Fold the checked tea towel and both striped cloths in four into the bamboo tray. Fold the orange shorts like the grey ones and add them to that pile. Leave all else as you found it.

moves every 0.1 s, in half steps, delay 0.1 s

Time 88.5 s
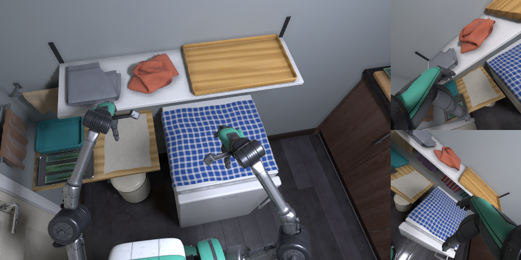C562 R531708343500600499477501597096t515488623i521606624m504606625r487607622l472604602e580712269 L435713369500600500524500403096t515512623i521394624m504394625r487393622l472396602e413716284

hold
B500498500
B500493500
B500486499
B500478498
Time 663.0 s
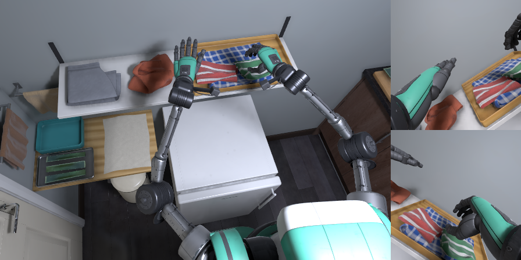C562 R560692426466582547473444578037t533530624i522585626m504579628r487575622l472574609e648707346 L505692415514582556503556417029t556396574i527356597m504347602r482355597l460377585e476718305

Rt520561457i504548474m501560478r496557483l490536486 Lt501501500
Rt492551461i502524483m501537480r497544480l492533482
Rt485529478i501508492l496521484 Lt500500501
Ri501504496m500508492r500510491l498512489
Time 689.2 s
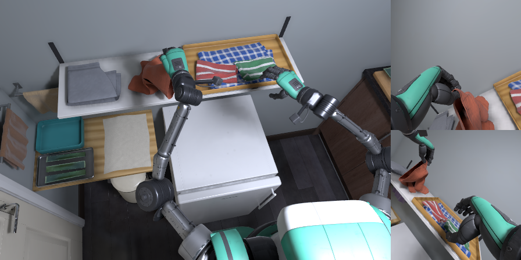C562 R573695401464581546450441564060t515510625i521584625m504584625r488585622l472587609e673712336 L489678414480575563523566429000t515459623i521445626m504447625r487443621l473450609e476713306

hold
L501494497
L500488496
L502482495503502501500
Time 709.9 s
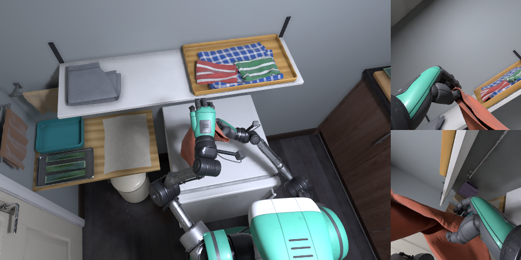C562 R522756385416479451449500586051t515512625i521577625m504578625r488579622l472578609e633807340 L516687372495559581503581441000t515458624i522445626m504448625r487443621l473451609e480754320

Rt500508499i500494500m500497500r500493500l500495500
Rt502524494i500484497m500491498r500491500l500493500
Rt503535488i499478494m500487497r500492500l500492500
Rt502525492i499484496r500493500l500493500
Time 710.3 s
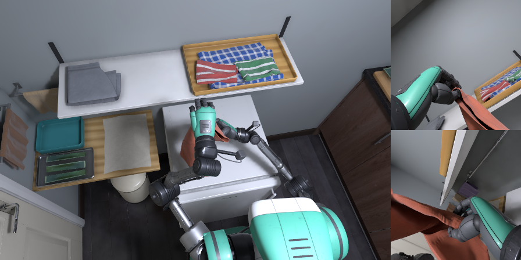C562 R522756385416479451449500586029t515526623i521568625m505572625r488570622l472572609e633807340 L516687372495559581503581441000t515458624i522445626m504448625r487443621l473451609e480754320

Rt500505499i500494499m500494499r500492500l500493500
Rt500495503i500497501m500497501r500492500l500493500
Rt499492504i500498501r500494500l500494500
Rt499492504i500499501m500499502r500495500l500495500
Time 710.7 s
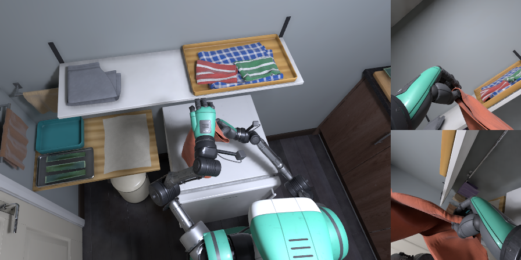C562 R522756385416479451449500586002t516543619i521557623m505561623r487561622l472563609e633807340 L516687372495559581503581441000t515458624i522445626m504448625r487443621l473451609e480754320

Rt499494502r500496500l500496500
Rm500499501r500496500l500496500
Rt500497501m500498500r500497500
Ri500500501
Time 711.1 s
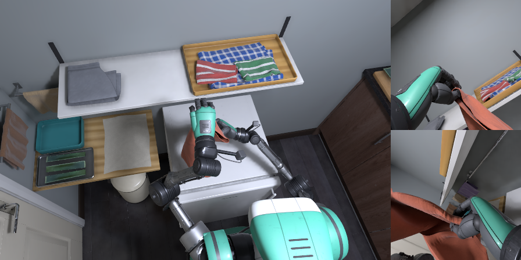C562 R522756385416479451449500586009t515534623i521556624m505560625r487555622l472557609e633807340 L516687372495559581503581441000t515458624i522445626m504448625r487443621l473451609e480754320

Rt500497501
Rt500499500r500499500l501499500
Ri500499500r500498500l501498500
hold
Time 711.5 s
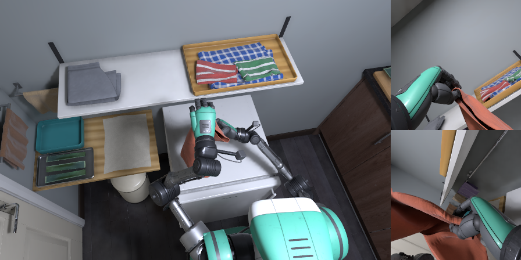C562 R522756385416479451449500586011t515532624i521557625m505558625r487553622l472556609e633807340 L516687372495559581503581441000t515458624i522445626m504448625r487443621l473451609e480754320

hold
Rt500500501
hold
hold
